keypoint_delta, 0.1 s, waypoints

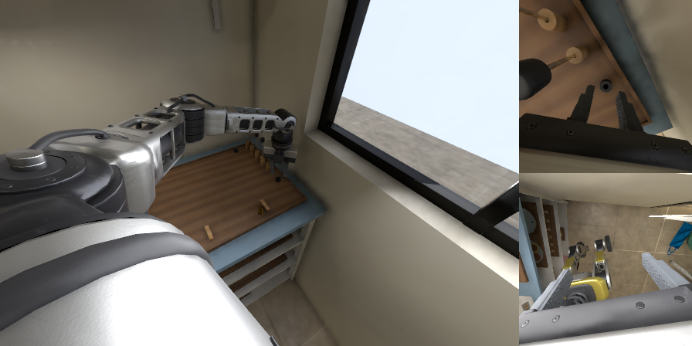R 292 134 -69, 0 100 0, 73 0 -68, 110. L 73 481 513, 0 100 0, 96 0 -27, 35. Base. Head 43 44. Camera 540, 0 69 72, 100 0 0

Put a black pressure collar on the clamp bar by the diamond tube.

R500500500 L502532500500500500500500501 B501500500 E498500
